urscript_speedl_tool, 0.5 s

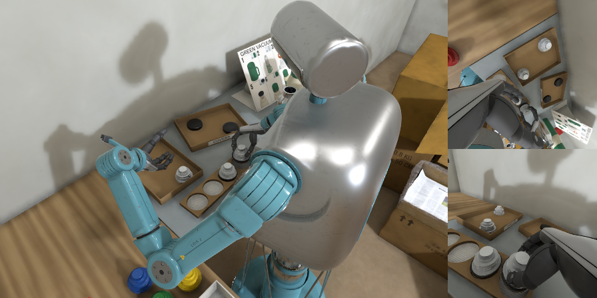R 59 867 879, -32 87 -38, -78 -2 62, 43, tips 17 17 124, 21 74 125, 3 76 125. L -187 660 699, 51 0 86, 1 -100 0, 86, tips 15 4 124, 21 -97 125, 4 -97 126. Base. Camera 1796, -1 70 72, 100 1 0

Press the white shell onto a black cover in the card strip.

speedl(in_tool([-0.024, -0.001, 0.046, -0.01, -0.05, -0.01]), a=5) # right
rq_move(181) # right
set_thumb([0.000, 0.000, 0.000]) # right
set_index([0.000, 0.000, 0.000]) # right
set_middle([0.000, 0.000, 0.000]) # right
speedl(in_tool([0.000, 0.000, 0.000, 0.00, 0.00, 0.00]), a=5) # left
rq_move(26) # left
set_thumb([0.000, 0.000, 0.000]) # left
set_index([0.000, 0.000, 0.000]) # left
set_middle([0.000, 0.000, 0.000]) # left
set_base([0.000, 0.000, 0.000])
